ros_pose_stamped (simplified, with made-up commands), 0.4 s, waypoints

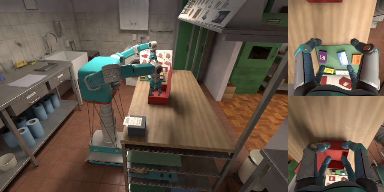R 493 -216 177, 8 25 -97, -71 70 12, 43, tips 0 -28 124, 28 0 123, 0 28 123, -28 0 123. L 451 320 191, 8 -11 -99, -70 -71 3, 95, tips 0 54 123, 54 0 123, 0 -54 123, -54 0 123. Base. Camera 479 -1111 688, -7 85 -52, 100 10 3
right_pose: {position: {x: 0.4935, y: -0.2158, z: 0.1766}, orientation: {x: -0.375, y: 0.918, z: 0.102, w: 0.084}}
right_gripper: {position: 0.0426}
right_thumb: {thumb_x: 0.0000, thumb_y: -0.0283, thumb_z: 0.1236}
right_index: {index_x: 0.0280, index_y: 0.0000, index_z: 0.1233}
right_middle: {middle_x: 0.0000, middle_y: 0.0277, middle_z: 0.1235}
right_ring: {ring_x: -0.0277, ring_y: 0.0000, ring_z: 0.1232}
left_pose: {position: {x: 0.4514, y: 0.3203, z: 0.1912}, orientation: {x: 0.923, y: -0.378, z: 0.058, w: 0.037}}
left_gripper: {position: 0.0950}
left_thumb: {thumb_x: 0.0000, thumb_y: 0.0543, thumb_z: 0.1231}
left_index: {index_x: 0.0539, index_y: 0.0000, index_z: 0.1232}
left_middle: {middle_x: 0.0000, middle_y: -0.0540, middle_z: 0.1230}
left_ring: {ring_x: -0.0536, ring_y: 0.0000, ring_z: 0.1233}
base: {forward: 0.0000, left: 0.0000, turn_left: 0.000}

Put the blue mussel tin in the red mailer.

right_pose: {position: {x: 0.4935, y: -0.2158, z: 0.1763}, orientation: {x: -0.375, y: 0.918, z: 0.102, w: 0.084}}
right_gripper: {position: 0.0425}
right_thumb: {thumb_x: 0.0000, thumb_y: -0.0280, thumb_z: 0.1235}
right_index: {index_x: 0.0286, index_y: 0.0000, index_z: 0.1234}
right_middle: {middle_x: 0.0000, middle_y: 0.0277, middle_z: 0.1236}
right_ring: {ring_x: -0.0277, ring_y: 0.0000, ring_z: 0.1236}
left_pose: {position: {x: 0.4490, y: 0.4111, z: 0.2047}, orientation: {x: 0.924, y: -0.376, z: 0.027, w: 0.066}}
left_gripper: {position: 0.0951}
left_thumb: {thumb_x: 0.0000, thumb_y: 0.0541, thumb_z: 0.1226}
left_index: {index_x: 0.0540, index_y: 0.0000, index_z: 0.1232}
left_middle: {middle_x: 0.0000, middle_y: -0.0545, middle_z: 0.1227}
left_ring: {ring_x: -0.0540, ring_y: 0.0000, ring_z: 0.1226}
base: {forward: 0.0001, left: 0.0000, turn_left: 0.000}
